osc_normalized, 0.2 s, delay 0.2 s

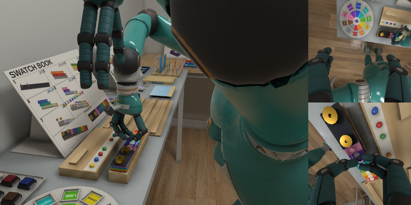R 403 -7 66, 0 0 -100, 86 -51 0, 4, tips 0 -12 130, 12 12 131, -12 6 129. L 375 250 346, 0 0 -100, 0 -100 0, 126, tips 0 75 145, 12 -74 147, -12 -74 147. Base. Camera 266 624 431, 9 -93 -36, -99 -10 0

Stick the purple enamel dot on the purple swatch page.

[-0.002, -0.001, 0.001, -0.001, 0.001, -0.010, 1.00, 0.000, 0.000, 0.000, 0.000, 0.000, 0.000, 0.000, 0.000, 0.000, 0.000, 0.000, 0.000, 0.000, 0.000, 0.000, -1.00, 0.000, 0.000, 0.000, 0.000, 0.000, 0.000, 0.000, 0.000, 0.000, 0.000, 0.000, 0.000]
